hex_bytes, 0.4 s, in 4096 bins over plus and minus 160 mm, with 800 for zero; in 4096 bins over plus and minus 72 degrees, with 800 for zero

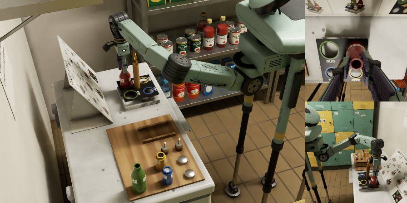R -176 1022 1487, 0 100 1, -30 -1 95, 25. Camera 1181, -3 64 77, 100 4 0

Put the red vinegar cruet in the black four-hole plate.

7F77FD80D800800800A75
